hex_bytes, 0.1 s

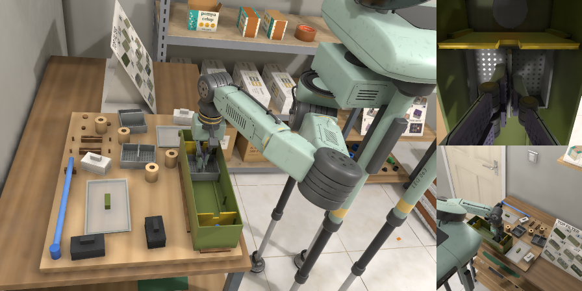R 67 700 778, 0 100 1, 98 0 18, 3. Base. Camera 779, 10 63 77, 99 -16 0

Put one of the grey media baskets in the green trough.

7F6802804800800800E41800800800
